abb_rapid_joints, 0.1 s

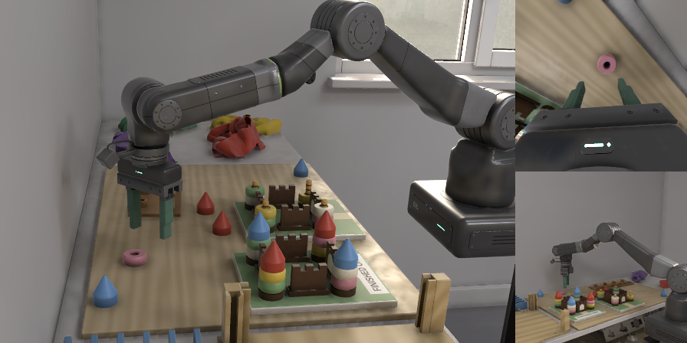R joints -17 71 31 0 78 -28, 781 151 898, -1 0 -100, 71 -70 -1, 62. Torso joints 483. Base. Camera 796 1190 1339, -18 -93 -31, -98 18 4
MoveAbsJ [-16.9,71.4,30.6,0.1,78.4,-28.4], vmax, fine, tool0;
g_MoveTo 61.6;
Set_torso [482.7];
Set_base [0.0,0.0,0.0];

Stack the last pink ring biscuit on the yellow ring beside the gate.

MoveAbsJ [-16.8,76.5,21.9,0.1,81.6,-28.4], vmax, fine, tool0;
